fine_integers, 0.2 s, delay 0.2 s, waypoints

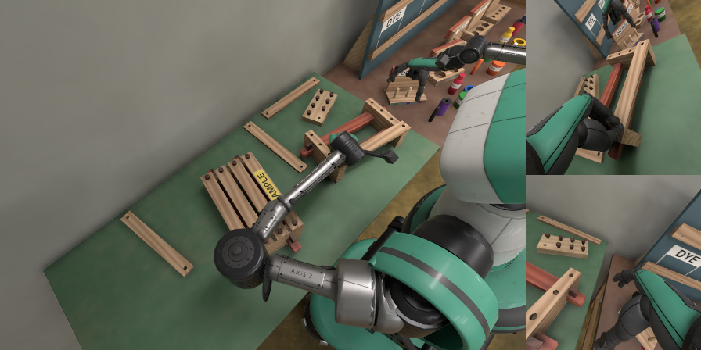R 404 -438 112, 6 23 -97, 98 -19 1, 96, tips 12 -12 123, 25 106 123, 6 105 125, -10 40 66, -21 40 58. L 367 -55 108, 1 0 -100, -52 85 0, 0, tips 16 -45 122, 24 -49 125, 4 -42 120, -10 -42 59, -22 -41 53. Base. Camera 157 421 828, 41 -32 -85, -69 -72 -6
40408,-43791,11151,-22984,-19027,-2944,9600,1198,-1187,12267,2536,10641,12338,613,10476,12510,-998,4037,6555,-2149,4012,5806,36714,-5481,10768,-8448,30172,5,0,1554,-4453,12230,2411,-4896,12496,437,-4247,11962,-1032,-4184,5854,-2164,-4075,5299,0,0,0

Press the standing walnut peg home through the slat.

40823,-43358,11151,-22977,-19016,-2929,9106,1427,-193,12430,2423,9635,12442,615,10091,12503,-1000,4044,6564,-2149,3916,5899,36852,-5337,10368,-8497,30212,-15,0,1715,-6297,11309,2025,-3726,11986,450,-4098,11961,-967,-4128,5907,-2038,-3995,5435,-8,5,-1
